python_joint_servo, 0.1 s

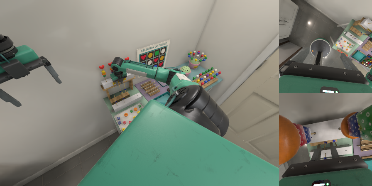R joints 33 56 -34 95 54 -87 43, 601 -467 183, 19 -8 -98, -36 -93 1, 30. L joints 111 11 -86 94 -69 96 -95, 498 -58 526, 0 0 -100, 0 -100 0, 110. Torso joints 767. Camera 102 -65 775, 39 -53 -75, -80 -59 0
right.servo_j([0.571, 0.980, -0.591, 1.664, 0.938, -1.523, 0.758])
right.gripper.move(0.030)
left.servo_j([1.935, 0.195, -1.501, 1.639, -1.204, 1.681, -1.664])
left.gripper.move(0.110)
torso.move(0.767)

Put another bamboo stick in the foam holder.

right.servo_j([0.529, 0.961, -0.600, 1.627, 0.910, -1.454, 0.748])
